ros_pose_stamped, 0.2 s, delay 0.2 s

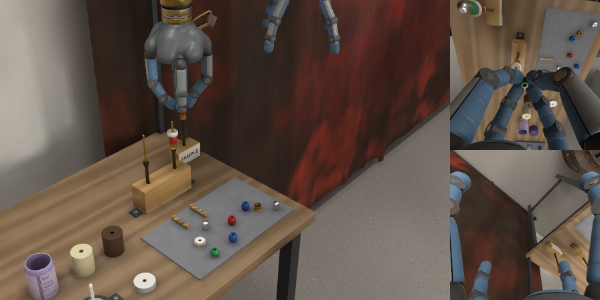R 660 -231 277, 0 0 -100, 0 100 0, 195, tips 0 -110 179, 109 0 179, 0 109 179, -109 0 179. L 651 159 238, 0 0 -100, -57 -82 0, 14, tips 0 16 179, 17 0 179, 0 -17 180, -16 0 179. Camera -237 864 852, 61 -57 -55, -68 -73 0
right_pose: {position: {x: 0.6597, y: -0.2308, z: 0.2774}, orientation: {x: 0.000, y: -1.000, z: 0.000, w: 0.001}}
right_gripper: {position: 0.1954}
right_thumb: {thumb_x: 0.0000, thumb_y: -0.1096, thumb_z: 0.1789}
right_index: {index_x: 0.1094, index_y: 0.0000, index_z: 0.1790}
right_middle: {middle_x: 0.0000, middle_y: 0.1094, middle_z: 0.1790}
right_ring: {ring_x: -0.1094, ring_y: 0.0000, ring_z: 0.1790}
left_pose: {position: {x: 0.6512, y: 0.1587, z: 0.2380}, orientation: {x: 0.954, y: -0.301, z: -0.002, w: 0.000}}
left_gripper: {position: 0.0139}
left_thumb: {thumb_x: 0.0000, thumb_y: 0.0164, thumb_z: 0.1791}
left_index: {index_x: 0.0169, index_y: -0.0001, index_z: 0.1794}
left_middle: {middle_x: 0.0000, middle_y: -0.0171, middle_z: 0.1796}
left_ring: {ring_x: -0.0165, ring_y: 0.0000, ring_z: 0.1792}

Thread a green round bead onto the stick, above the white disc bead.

right_pose: {position: {x: 0.6593, y: -0.2306, z: 0.2777}, orientation: {x: 0.000, y: -1.000, z: 0.001, w: 0.001}}
left_pose: {position: {x: 0.6670, y: 0.1698, z: 0.2406}, orientation: {x: 0.954, y: -0.301, z: 0.001, w: -0.002}}
left_gripper: {position: 0.0004}
left_thumb: {thumb_x: 0.0000, thumb_y: 0.0122, thumb_z: 0.1769}
left_index: {index_x: 0.0098, index_y: -0.0013, index_z: 0.1761}
left_middle: {middle_x: -0.0014, middle_y: -0.0098, middle_z: 0.1761}
left_ring: {ring_x: -0.0084, ring_y: 0.0003, ring_z: 0.1752}
